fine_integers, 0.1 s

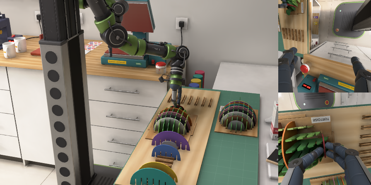R 449 20 89, 0 9 -100, 0 100 9, 4, tips 0 -11 145, 12 10 146, -12 10 146. L 110 223 260, 31 0 -95, -95 0 -31, 126, tips 0 75 145, 12 -74 147, -12 -74 147. Base. Camera 768 -1591 859, -27 87 -40, 96 29 -2
44894,2032,8882,-58,-31337,-1488,444,0,-1150,14484,1151,1007,14628,-1151,1003,14617,10998,22255,25971,-20533,20527,-3242,12610,0,7517,14544,1151,-7407,14654,-1152,-7406,14654,0,0,0

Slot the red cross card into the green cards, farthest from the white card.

44947,1233,12540,-61,-31330,-1480,1227,0,-1540,14486,1152,1408,14632,-1152,1405,14622,10997,22247,25973,-20529,20522,-3250,12610,0,7519,14542,1151,-7410,14652,-1152,-7410,14652,0,-6,-3
